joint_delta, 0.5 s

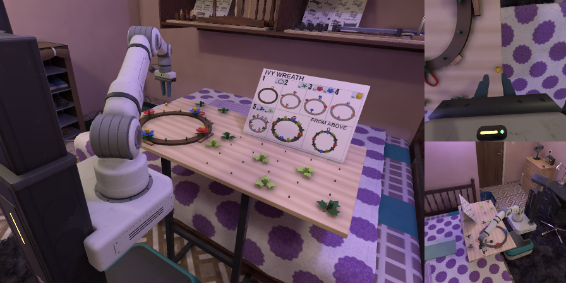R joints -32 55 54 -1 71 32, 666 376 89, 1 -1 -100, 0 100 -1, 28. Torso joints 375. Base. Camera -304 -523 506, 75 46 -47, 54 -84 4

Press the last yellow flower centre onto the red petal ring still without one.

R497516483503504502500 B500500500
